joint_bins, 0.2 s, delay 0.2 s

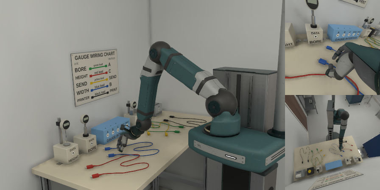R joints 84 51 117 -34 44, 154 -552 35, 44 -23 -87, -46 -89 0, 10, tips 17 29 106, 18 65 108, 6 44 74. Torso joints 699. Base. Camera 931 569 626, -63 -74 -22, -76 65 -3

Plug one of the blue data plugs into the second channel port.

126 135 120 129 128 28 128 128 128 128 128 128 128 128 128 128 128 128 128
